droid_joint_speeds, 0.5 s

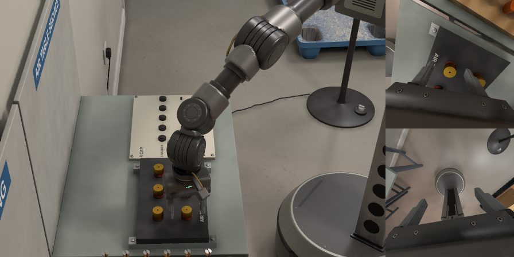R joints 122 10 -84 137 -73 29 -137, 310 -65 1236, 0 0 -100, 0 -100 0, 110. L joints 46 84 -121 36 -22 48 -143, 138 884 914, 0 0 -100, 64 77 0, 70. Torso joints 870. Camera -546 1775 2088, 47 -62 -63, -80 -60 1

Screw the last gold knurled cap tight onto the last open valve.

[0.00, 0.00, 0.00, 0.00, 0.00, 0.00, 0.00, 0.00, 0.57, 0.13, 0.00, 0.04, -0.76, -0.20, -0.38, 0.36, 0.000]
